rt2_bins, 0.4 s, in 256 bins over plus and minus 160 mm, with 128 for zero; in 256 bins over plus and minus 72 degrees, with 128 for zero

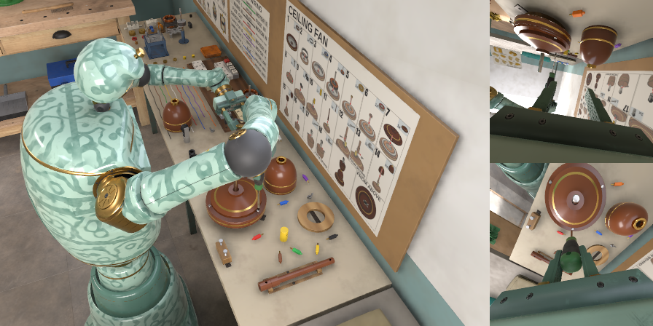R 447 -112 238, 0 -4 -100, 67 75 -3, 31. L 500 178 184, 10 -95 -30, 99 10 0, 55. Base. Camera 104 -901 1103, 25 67 -70, 93 -36 -1

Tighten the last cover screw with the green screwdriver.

0 129 129 128 129 131 208 205 128 128 128 128 128 128 128 128 128 128
